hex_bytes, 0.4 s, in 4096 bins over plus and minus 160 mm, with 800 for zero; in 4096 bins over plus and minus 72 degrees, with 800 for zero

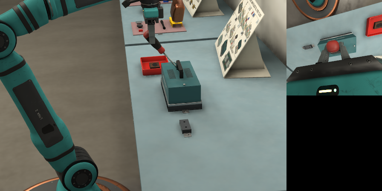R 1 542 1597, 0 100 0, -7 0 100, 32. Base. Camera 782, -2 43 90, 100 5 0

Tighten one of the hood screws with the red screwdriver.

5808016FE800800800BA7800800800
